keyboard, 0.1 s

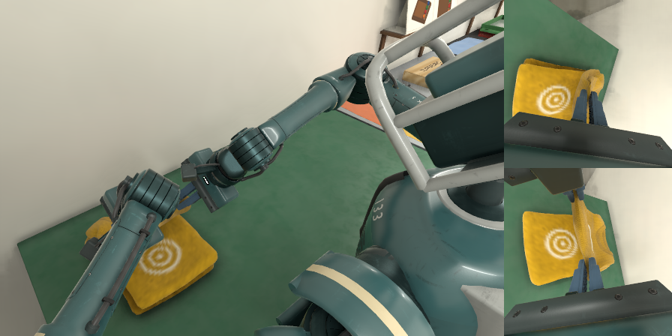R -151 481 508, -70 71 13, -53 -62 58, 6. L -253 479 421, -53 77 35, -52 -63 58, 6. Base. Camera 638, -1 62 79, 100 1 0

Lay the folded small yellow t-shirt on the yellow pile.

R> d4 f6 s4 l1 x2 L> d3 f6 s4 k1 l1 x2
